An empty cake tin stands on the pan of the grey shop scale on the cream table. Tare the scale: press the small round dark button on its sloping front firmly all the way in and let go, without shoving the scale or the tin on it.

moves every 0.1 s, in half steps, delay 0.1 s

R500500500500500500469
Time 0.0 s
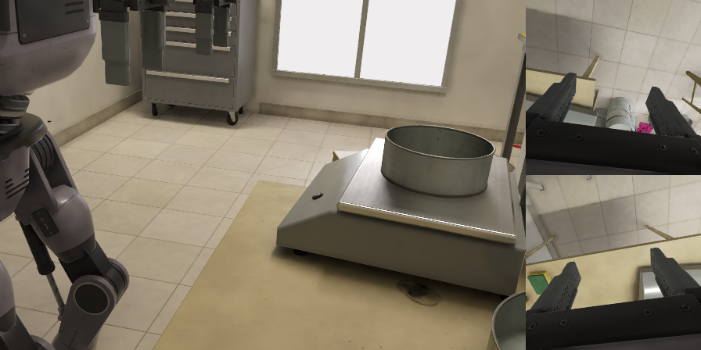C521 R466543434500600500523500597094e414499386 L483551528500600501523499597094e479505600

R509504507500500498500
R524510519499502494460
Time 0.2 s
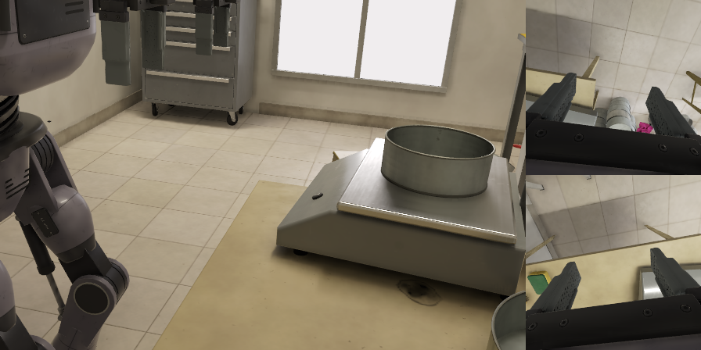C521 R466543434500600500523500597094e414499386 L483551528500600501523499597094e479505600

R543516533495504489460
R558522544496504485460
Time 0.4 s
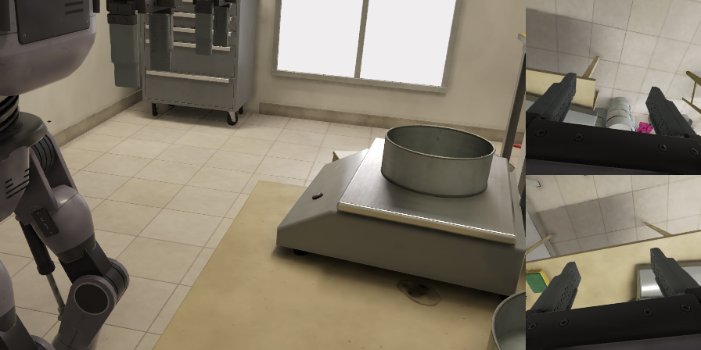C521 R469544436503600499524501597093e416499387 L483551528500600501523499597094e479505600

R569528552496504481460
R576530556494504477460
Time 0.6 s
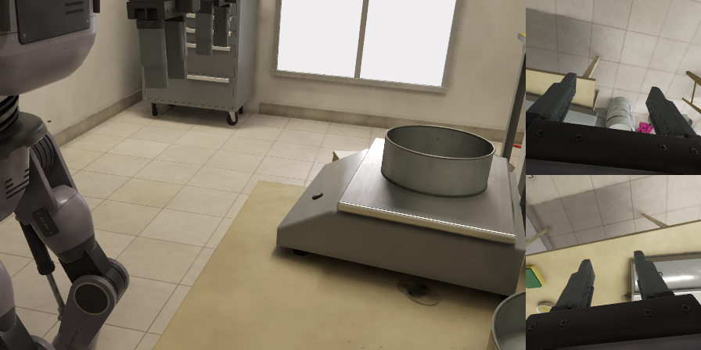C521 R476547441508600497525501597041e421499391 L483551528500600501523499597094e479505600

R580534559494504477461
R582536557494504477500
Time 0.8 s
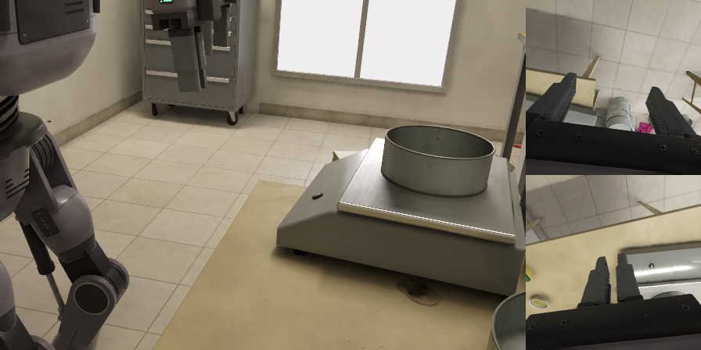C521 R485550448517598494527501596000e427500395 L483551528500600501523499597094e479505600

R581540553494506477500
R581542549494506477500
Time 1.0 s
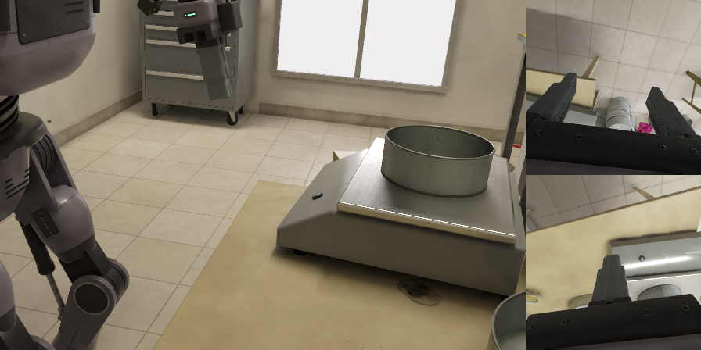C521 R494554453524597492529501596000e434501401 L483551528500600501523499597094e479505600

R582550545492504477500e546516557
R580554539492504477500
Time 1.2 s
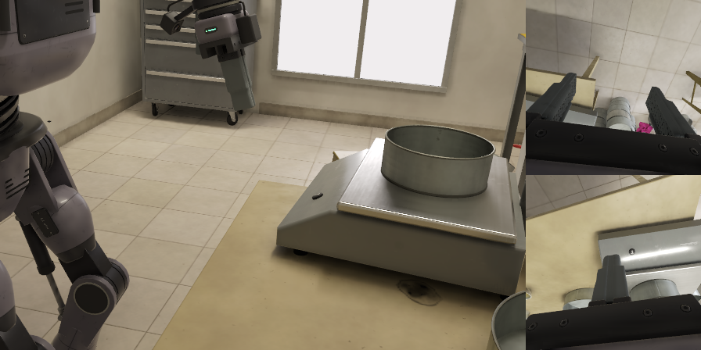C521 R502559459531594489531501595000e440503407 L483551528500600501523499597094e479505600

R571558528494504477500
R561556515496504479500
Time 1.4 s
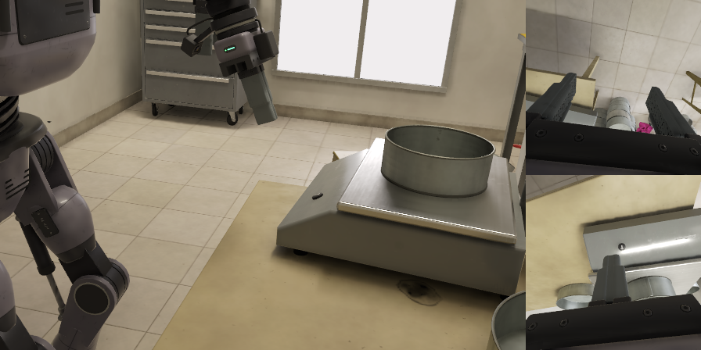C521 R511565463538591486532501595000e445505414 L483551528500600501523499597094e479505600

R546548505498504484500
R532536499497502488500
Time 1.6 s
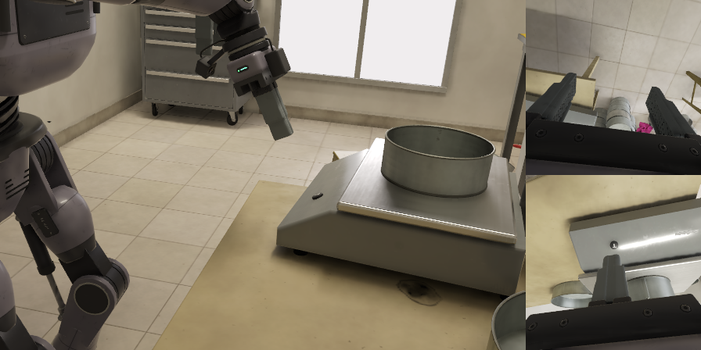C521 R517572464544588484534500594000e447509418 L483551528500600501523499597094e479505600

R519522496
R506510497
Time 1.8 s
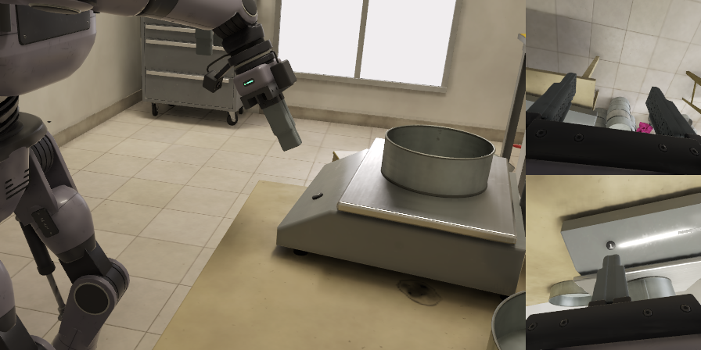C521 R520575464547586482535500594000e448511420 L483551528500600501523499597094e479505600

hold
hold
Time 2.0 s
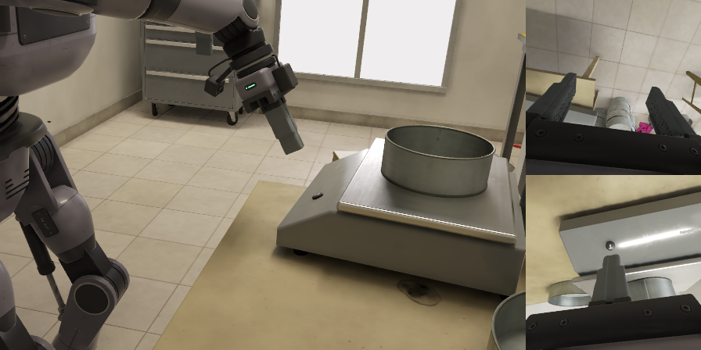C521 R520576463548586483534500594000e449512420 L483551528500600501523499597094e479505600

R500500500
R506508497
R515524492
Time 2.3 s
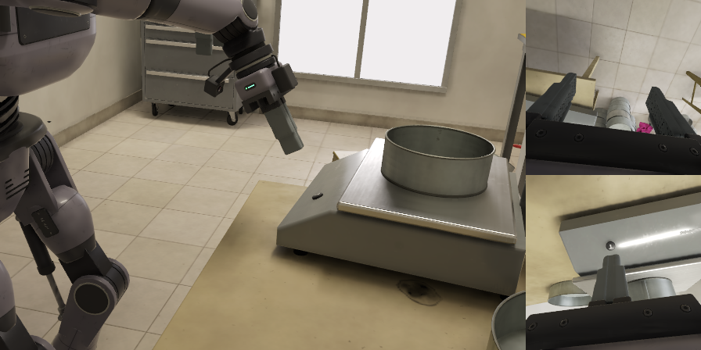C521 R520576463548586483534500594000e449512420 L483551528500600501523499597094e479505600

R522536486
R526538483
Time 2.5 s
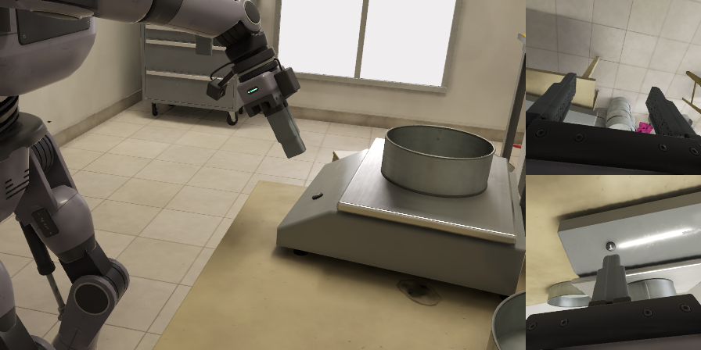C521 R521578463548586483534500594000e449513420 L483551528500600501523499597094e479505600

R526538483
R526540485
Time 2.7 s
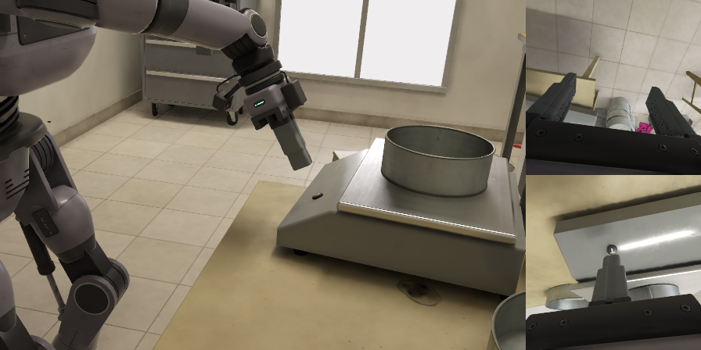C521 R524582461547586482535500594000e449516421 L483551528500600501523499597094e479505600

R523538488
R519530492
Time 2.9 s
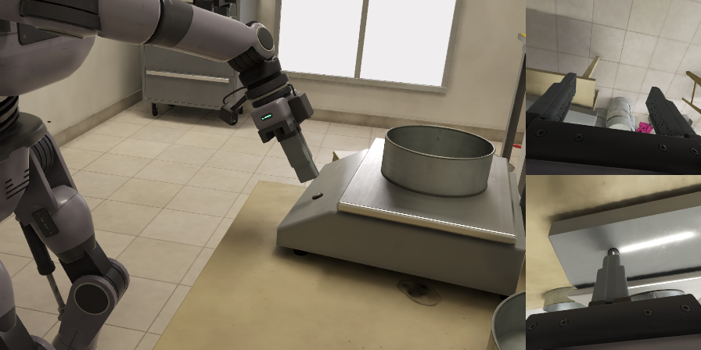C521 R527586459547586483535500594000e450519423 L483551528500600501523499597094e479505600

R513522495
R506512499
